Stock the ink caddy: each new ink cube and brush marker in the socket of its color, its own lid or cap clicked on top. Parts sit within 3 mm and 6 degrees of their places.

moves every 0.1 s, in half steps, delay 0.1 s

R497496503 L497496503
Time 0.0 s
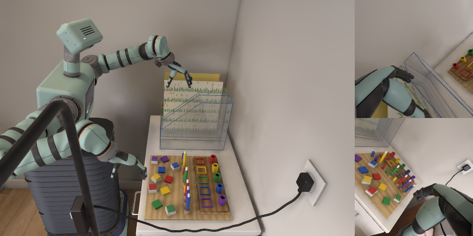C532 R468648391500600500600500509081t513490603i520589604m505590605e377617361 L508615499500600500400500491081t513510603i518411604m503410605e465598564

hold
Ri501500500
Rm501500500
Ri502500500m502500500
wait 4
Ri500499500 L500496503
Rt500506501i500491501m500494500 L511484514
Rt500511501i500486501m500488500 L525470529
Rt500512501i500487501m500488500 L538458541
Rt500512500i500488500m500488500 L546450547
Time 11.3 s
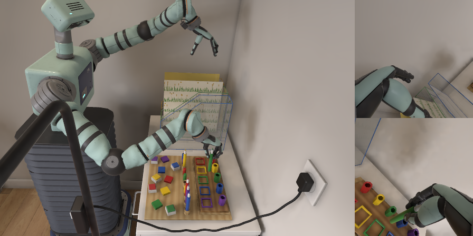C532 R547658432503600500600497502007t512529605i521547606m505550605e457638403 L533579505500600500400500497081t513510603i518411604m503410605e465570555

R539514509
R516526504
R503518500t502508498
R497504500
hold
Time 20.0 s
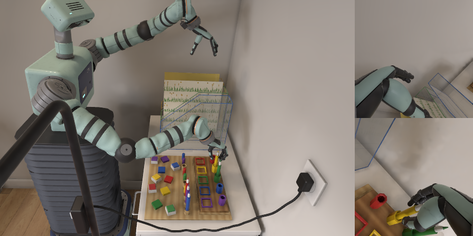C532 R552675447503600498600497502022t512522604i520556605m505557606e461641416 L532579505500600500400500497081t513510603i518411604m503410605e465569555

hold
R497466500
R494434497
R487418490e512474483
R479418481t500498500i500502500m500502499
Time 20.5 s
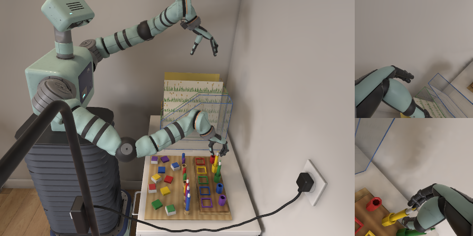C532 R551664446503600498600497502022t512522604i520556605m506556606e462638413 L533579505500600500400500497081t513510603i518411604m503410605e465570555

R461448460
R441482440i500502500m500502500
R430502428503498500500
R427510423
R427512423
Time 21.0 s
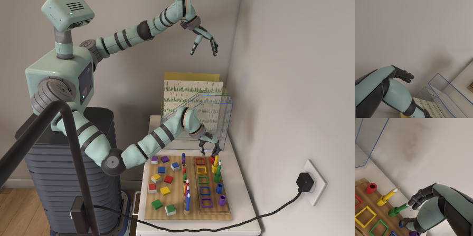C532 R536659430504600499600496503026t512520604i520558605m506559605e450643396 L532579505500600500400500497081t513510603i518411604m503410605e465570555

R429512424501500501500
R434512430
R441512440500500500500
R458514457
R475514474501500501500
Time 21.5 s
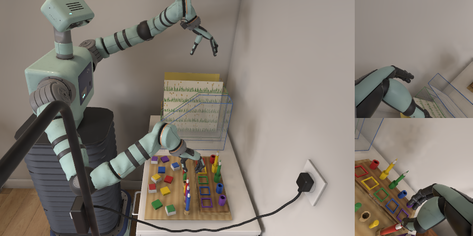C532 R520663412504600500600496503026t512520604i520559605m506559605e433647381 L532579505500600500400500497081t513510603i518411604m503410605e465570555

R487508490
hold
hold
hold
R497518503499500499500
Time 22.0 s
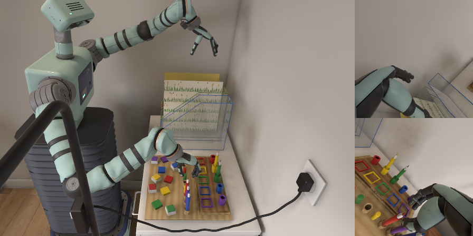C532 R518664411504600500600496503026t512520604i520559605m506559605e431647380 L533579505500600500400500497081t513510603i518411604m503410605e466570555

R499538504
R499548504
R499550501t500502500i500497500m500497500
R499540501t500505500i500495500m500495500
R497526503i500495500m500495500
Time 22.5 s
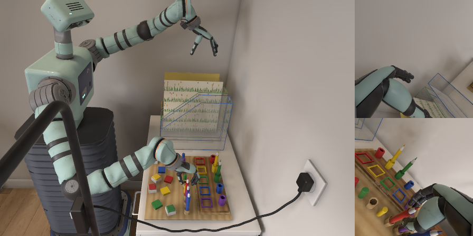C532 R519677411504600500600496503022t512521604i520556605m506556605e427652383 L533579505500600500400500497081t513510603i518411604m503410605e465570555

R497512503t500504500i500495500m500495500
Rt500503500i500495500m500495500
Rt500503500i500495500m500494500
Rt500504500i500495500m500494500
Rt500504500i500494500m500494500
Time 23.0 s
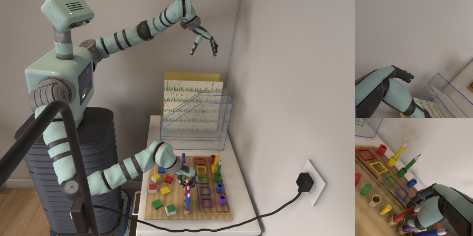C532 R519679411504600500600496503010t512526604i520549606m506549606e427653383 L532579505500600500400500497081t513510603i518411604m503410605e465570555

Rt500499500i500494500m500499499
Rt500503499i499498499m499497498
Rt501508498i499498499m499496498
Rt501507498i499500499m499497499
hold
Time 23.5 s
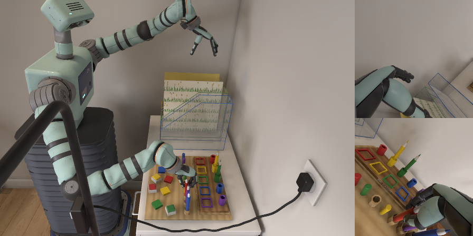C532 R519679411504600500600496503008t513527604i520547606m505547605e427653383 L532579505500600500400500497081t513510603i518411604m503410605e465570555

hold
R499464501t500505499i499497499
R499434504
R505422514
R517426531
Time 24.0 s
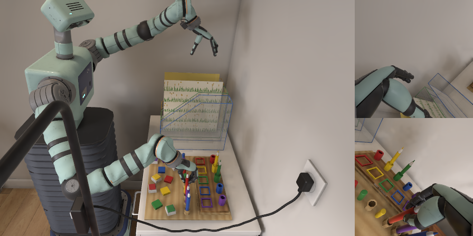C532 R519668412504600500600496503008t513527604i520547606m505547605e430649382 L532579505500600500400500497081t513510603i518411604m503410605e465570555

R533446557
R549466578
R555478588
R555480591
R554480590t499507498
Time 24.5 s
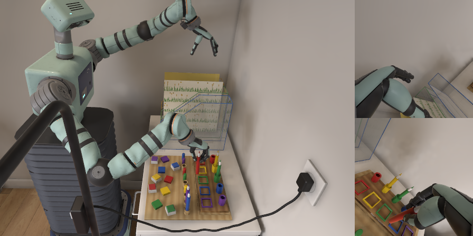C532 R533659433504600500600496503008t513527604i520547606m505547605e449644396 L533579505500600500400500497081t513510603i518411604m503410605e466570555

R553482588
R553484591
R553488588
R549500581
R540512567
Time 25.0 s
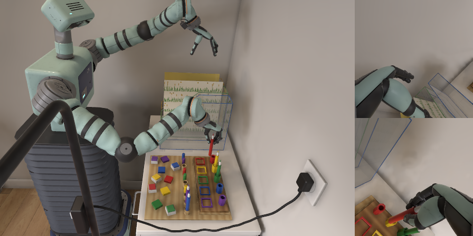C532 R548657456503600500600497503007t512527604i520547606m505547606e464636417 L533579505500600500400500497081t513510603i518411604m503410605e465570555

R522524540
R507530516501502499500
R500520503
hold
R496498499
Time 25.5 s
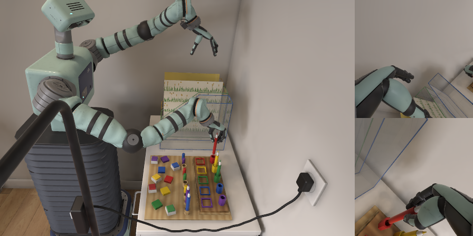C532 R552663462504600500600496502007t512527604i520547606m505547606e465636422 L532579505500600500400500497081t513510603i518411604m503410605e465570555

hold
R497500500
R499516499
R499532499
R499540499
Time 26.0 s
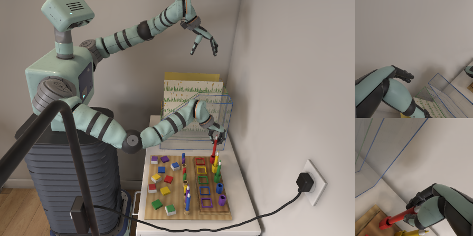C532 R552667462504600500600496502007t512527604i520547606m505547606e464637422 L532579505500600500400500497081t513510603i518411604m503410605e465570555

R497540500
R496532501
R496524501t500505499
R497512500t500502500i500499500m500499500
Rt500499500i500501500m500501500
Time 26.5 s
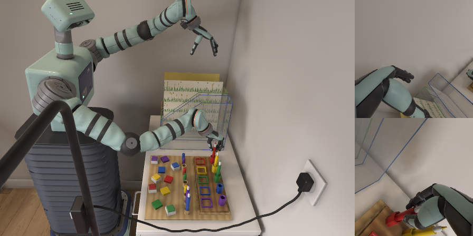C532 R552675462504600500600496502008t512527604i520547606m505547606e463640423 L533579505500600500400500497081t513510603i518411604m503410605e465570555

Rt500499500i500502500m500502500
Rt500498500i500502500m500502500
Rt500497500i500503500m500503500
Rt500495500i500507500m500507500
Rt501496500i500507500m500507500
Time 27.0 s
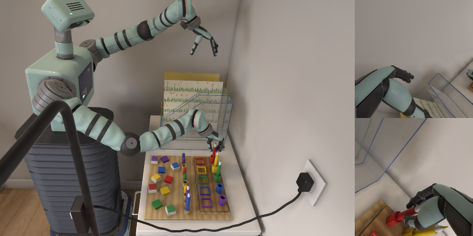C532 R552676461504600500600496502016t512523605i520552606m505552606e463640423 L533579505500600500400500497081t513510603i518411604m503410605e465570555

Rt501499500
hold
hold
hold
hold
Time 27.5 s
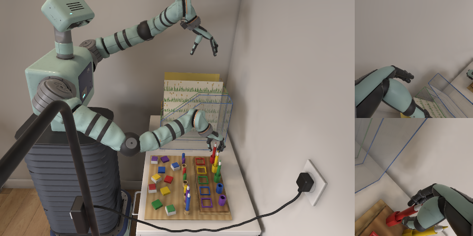C532 R552675461504600500600496502022t512522605i520557606m505557606e463640423 L532579505500600500400500497081t513510603i518411604m503410605e465570555

hold
hold
hold
hold
R496464499
R493432493t500498500i500502500m500502500
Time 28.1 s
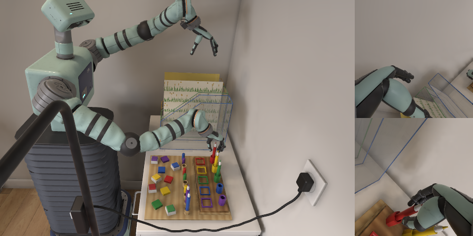C532 R552673461504600500600496502022t512522605i520557606m505557606e463640422 L533579505500600500400500497081t513510603i518411604m503410605e465570555

R486422480
R476426462
R461452437
R450484415
R445500406
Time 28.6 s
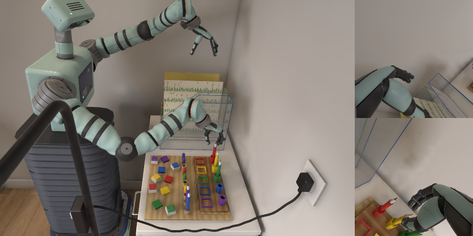C532 R544658448505600500600495502026t512520605i520559606m505559606e459641410 L532579505500600500400500497081t513510603i518411604m503410605e465570555

R443506405
R445508403499498501500e444512420
R443508405
R445506406
R446506407
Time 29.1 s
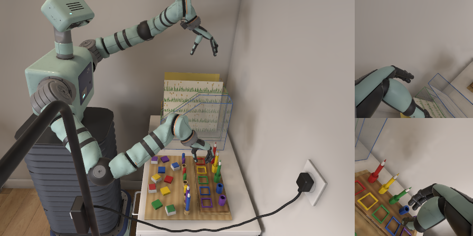C532 R529660421505600500600495503026t512520605i520559606m505559606e443645388 L532579505500600500400500497081t513510603i518411604m503410605e465570555

R449508413
R453508423
R467510446
R482512470
R492506489
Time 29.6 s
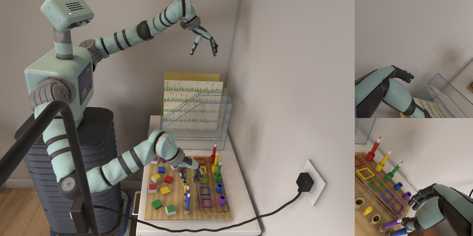C532 R519663404504600500600496503026t512520605i520559606m505559606e429644378 L532579505500600500400500497081t513510603i518411604m503410605e465570555

R496502499
hold
R497496503
R497498503
R497516503
R499536504500502500500
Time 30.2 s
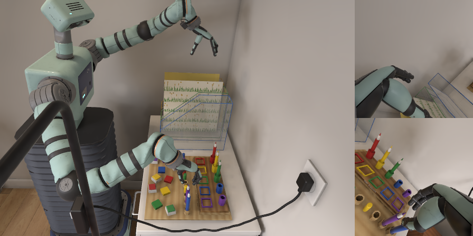C532 R519665403504600500600496503026t512520605i520559606m505559606e428645377 L532579505500600500400500497081t513510603i518411604m503410605e465570555

R500546503
R499548501500500500500t500504500i500496499m500496499
R497540503t500506500i500493499m500494499
R496528501i500494500
R497512503t500505500i500496500m500495500
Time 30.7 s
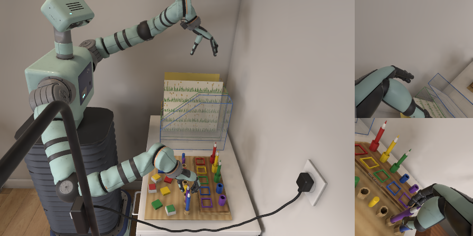C532 R519678403504600500600496503017t512524605i520554605m505554605e425650380 L533579505500600500400500497081t513510603i518411604m503410605e465570555

Rt500504500i500496500m500496500
Rt500505500i500495500m500496500
Rt500505500i500495500m500495500
R499490501t500501500i500499500m500499500
R499466501t501505498i499498499m500499499e508494500
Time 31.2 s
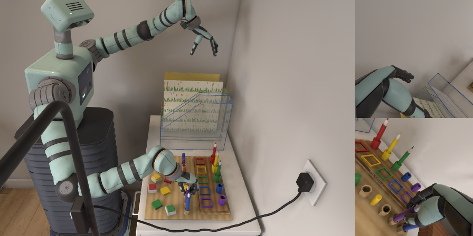C532 R519679403504600500600496503008t512528605i520549606m505549606e425650380 L532579505500600500400500497081t513510603i518411604m503410605e465570555

R500440500t501508497i499498498m500498498
R510426502
R528426503t501508498i500496499m500496499
R559446504
R585464504t500507498i499495499
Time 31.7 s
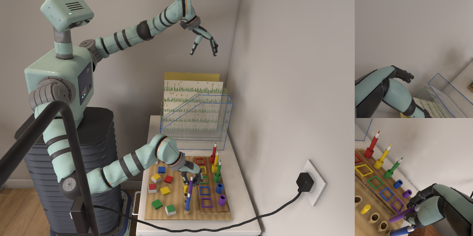C532 R524663403504600500600496503007t513530604i520549605m505550605e435643380 L532579505500600500400500497081t513510603i518411604m503410605e465570555

R598472505501500499500m500496498
R598476505
R585484504
R568496504
R540514503
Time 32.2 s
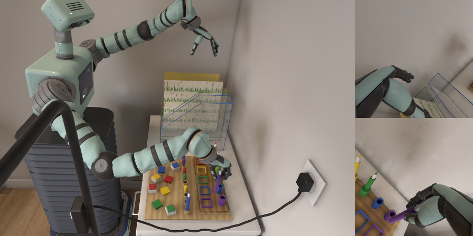C532 R549658404503600501600497503007t512529604i520549605m505549605e455633394 L533579505500600500400500497081t513510603i518411604m503410605e465570555

R514526503
R501518501
hold
hold
hold
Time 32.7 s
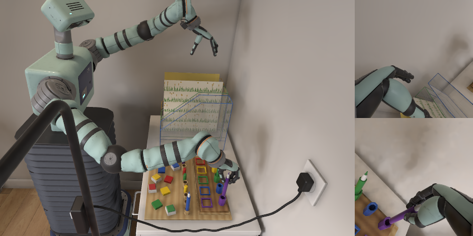C532 R553663404504600501600496503007t512529604i520549605m505549605e456633396 L532579505500600500400500497081t513510603i518411604m503410605e465570555

R496516504
R496534504
R497540503500500497500
R496540501
R496532501
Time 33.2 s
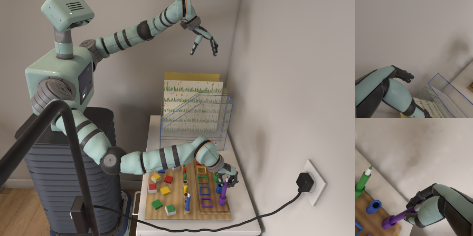C532 R553671404505600501600495503007t512529604i520549605m505549605e455637396 L533579505500600500400500497081t513510603i518411604m503410605e465570555

R497524503t501505499i500497499m500497499
R497512503t500502500i500499500m500499500
Rt500499500i500501500m500501500
Rt500499500i500502500
Rt500498500i500502500m500502500
